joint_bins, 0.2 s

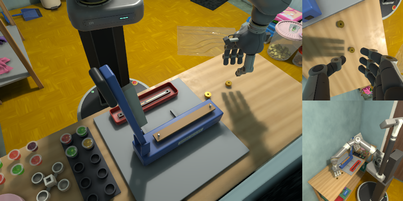R joints -19 59 53 89 -69 70 -105, 407 491 121, -5 -1 -100, -99 15 5, 40, tips 0 -32 175, 30 31 178, 0 31 178, -30 30 178. Torso joints 796. Base. Camera 893 -7 686, -58 17 -80, 28 96 0

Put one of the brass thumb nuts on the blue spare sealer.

124 137 122 125 126 120 135 66 128 128 128 128 128 128 128 128 128 128 128 128 128 128 128 128
